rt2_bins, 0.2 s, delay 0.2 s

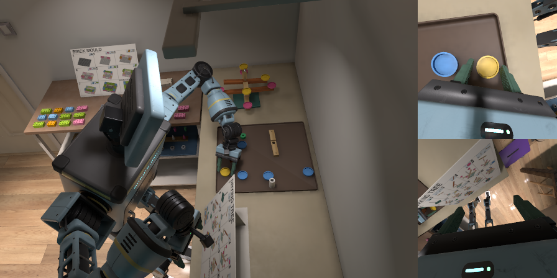R 431 -199 403, 0 0 -100, 0 -100 0, 110. L 308 309 24, -3 -50 -87, -100 4 1, 59. Base. Camera 727 -471 1274, -35 56 -75, 91 39 -12

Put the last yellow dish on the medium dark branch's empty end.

0 128 128 128 128 128 128 0 128 128 128 128 128 128 158 128 128 128
